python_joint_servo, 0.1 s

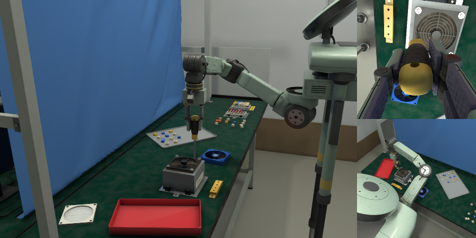R joints 17 116 -76 94 -63 101 -12, 618 282 277, 0 0 -100, 100 9 0, 30. Torso joints 605. Base. Camera 257 1463 712, 32 -89 -31, -94 -33 -2
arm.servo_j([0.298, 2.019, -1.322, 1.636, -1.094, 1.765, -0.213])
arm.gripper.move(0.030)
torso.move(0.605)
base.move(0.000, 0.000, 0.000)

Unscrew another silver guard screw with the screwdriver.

arm.servo_j([0.266, 2.022, -1.333, 1.612, -1.098, 1.764, 0.298])
arm.gripper.move(0.021)
